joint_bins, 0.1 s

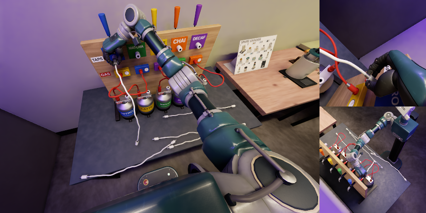R joints 73 8 -36 57 80 -87 -62, 663 62 390, 17 19 -97, -10 98 17, 10, tips 16 32 124, 24 56 124, 7 58 125, -9 40 59, -21 40 53. Torso joints 732. Base. Head -16 56. Camera 123 -22 721, 53 -16 -83, -28 -96 0

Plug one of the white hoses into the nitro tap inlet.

128 128 128 128 128 128 128 0 128 130 126 128 127 127 128 127 126 128 128 128 128 128 128 128 128 128 128 128 128
